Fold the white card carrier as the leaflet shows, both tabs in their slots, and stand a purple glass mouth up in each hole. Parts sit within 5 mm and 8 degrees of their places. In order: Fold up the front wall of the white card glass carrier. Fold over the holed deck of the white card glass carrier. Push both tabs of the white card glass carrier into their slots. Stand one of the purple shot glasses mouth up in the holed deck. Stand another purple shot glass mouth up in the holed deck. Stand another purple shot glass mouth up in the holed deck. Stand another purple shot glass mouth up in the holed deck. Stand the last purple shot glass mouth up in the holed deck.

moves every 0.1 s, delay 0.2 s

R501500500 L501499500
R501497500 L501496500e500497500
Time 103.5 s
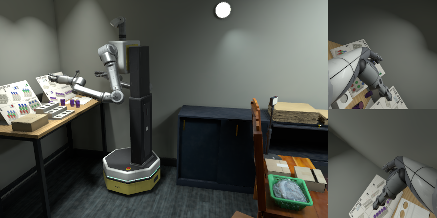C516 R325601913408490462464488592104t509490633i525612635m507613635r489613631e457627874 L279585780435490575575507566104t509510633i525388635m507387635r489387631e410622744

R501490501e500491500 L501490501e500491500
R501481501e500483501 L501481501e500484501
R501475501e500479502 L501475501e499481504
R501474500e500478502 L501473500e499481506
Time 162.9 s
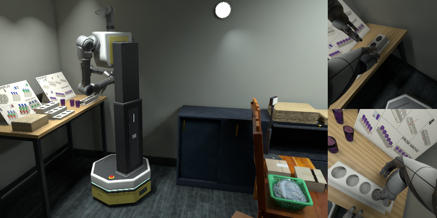C516 R303639889528596495406529517053t513516634i526585635m507585635r489544571e398599898 L353650871516599498584486447040t530397603i529346606m505335611r481344605e338611776

Lt482597521i497534522m502539518r507605483
Lm501533512r507580451
Li499515507m500522505r504532448
Lt498517496
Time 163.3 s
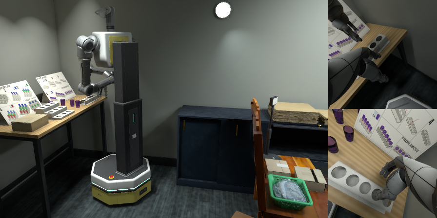C516 R303639889528596495406529517053t513516634i526585635m507585635r489544571e398599898 L353650871516599498584486447091t513483638i526380632m507372632r487443610e338611776

hold
R503499500500501500500 L498498497t500500499i500502500m500503500
R515499505502504504500 L485492491502500499500t501494500i500505500m500506500
R528499511504507507500 L470485483504501498500t501493500i500508500m500509500
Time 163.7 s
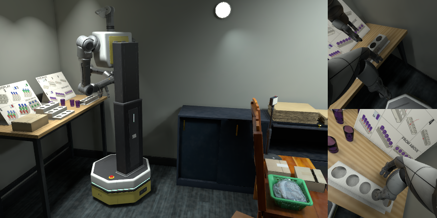C516 R303639889528596495406529517053t513516634i526585635m507585635r489544571e398599898 L353650871516599498584486447104t509509633i526388635m507387635r489456572e338611776

R540499516505509510500 L459481477506502498500t501494500m500510500e467500467
R545499519505510511500 L454480475507502498500t501494500i500506500m500505500e463497463
R548500520505511512500 L450482475507502498500i500505500m500505500e462494461
R548500520505512512500 L449484475507502498500t500491501i500505501m500504500r500500499e464491459
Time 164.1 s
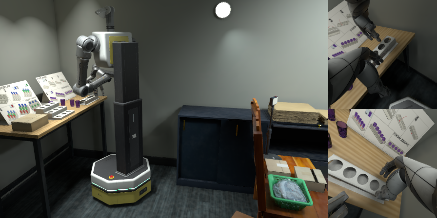C516 R314639895517599497405517528053t513516634i526585635m507585635r489544571e412602898 L340644864518598504582487445087t510500633i525397635m507397635r489456572e331612767

R548500520506512511500 L448487476507503498500t500499500i500502500m500503500e465488457
R548500521506512511500 L447489476507503497500t500501500e467485456
R547501520506512512500 L447492476507502497500e469482456
R546501519506511512500 L446493476508502497500e470478456
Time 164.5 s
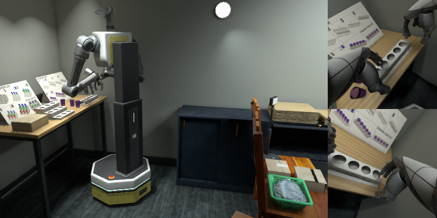C516 R335639905498600503411496546053t513516634i526585635m507585635r489544571e446603890 L316637853522596515580491440078t511495634i525402635m507401635r489456571e312607744

R540500516506509509500 L446495476508502498500e473476457
R532500513504507507500 L446497477508502498500e476474459
R518500508503505504500 L446499477508502497500e478472462
R507500503 L446500477508502497500e479471465
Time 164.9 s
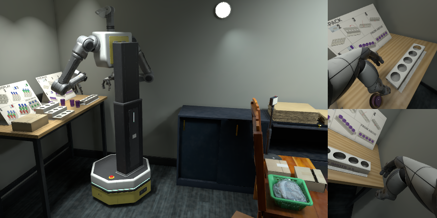C516 R350639912485598511419482555053t513516634i526585635m507585635r489544571e463600881 L297635844526594523577494437079t511496634i525401635m507401635r489456571e303600730

L446502476508502497500
R501500499500500500500 L447504476508502498500
L448505476507502498500
L449506477507502498500
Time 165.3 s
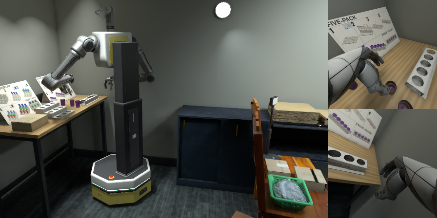C516 R352639914483598512421479557053t513516634i526585635m507585635r489544571e467600876 L274635834531589532575498434079t511496634i525401635m507401635r489456571e294587715

R501499500 L455506480507502498500
L464505483505501498500
L479503490503500499500
hold
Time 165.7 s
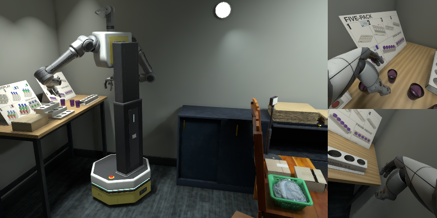C516 R352639914483598512421479557053t513516634i526585635m507585635r489544571e467599876 L254638825535585540573503431079t511496634i525401635m507401635r489456571e286574708

hold
L502499500
hold
hold
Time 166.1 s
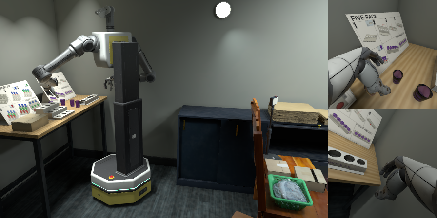C516 R352639914483598512421479557053t513516634i526585635m507585635r489544571e467599876 L251638824535584542573504431079t511496634i525401635m507401635r489456571e283570707

L501499500
hold
L502498500
L502498500
R501500501
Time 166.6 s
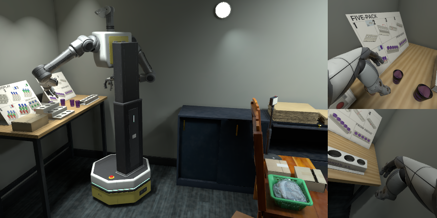C516 R352639914483598512421479557053t513516634i526585635m507585635r489544571e467599876 L251638824535584541573503431079t511496634i525401635m507401635r489456571e283571707

hold
R501499500 L501499500
hold
L506504506t501496500i500505500m500504500
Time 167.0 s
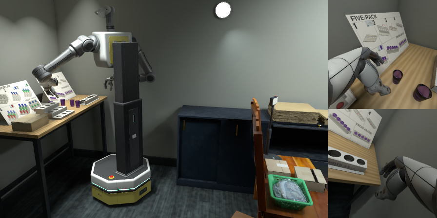C516 R352639914483598512421479557053t513516634i526585635m507585635r489544571e467599876 L251638824535584541573503431079t511496634i525401635m507401635r489456571e284571707

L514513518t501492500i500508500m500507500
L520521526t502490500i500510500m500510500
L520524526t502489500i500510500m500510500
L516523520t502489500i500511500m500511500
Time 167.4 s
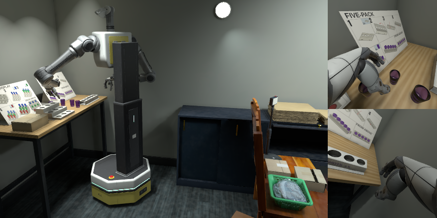C516 R352639914483598512421479557053t513516634i526585635m507585635r489544571e467599876 L254642829535584541573503431068t512491634i525408635m507407635r489456571e285575710

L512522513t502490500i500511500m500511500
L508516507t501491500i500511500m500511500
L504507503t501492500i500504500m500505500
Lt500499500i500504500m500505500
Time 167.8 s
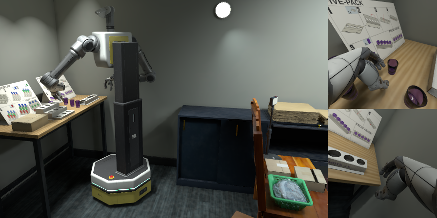C516 R352639914483598512421479557053t513516634i526585635m507585635r489544571e467599876 L260652837535584541573503431041t514478634i525422635m506421635r489456571e290586719

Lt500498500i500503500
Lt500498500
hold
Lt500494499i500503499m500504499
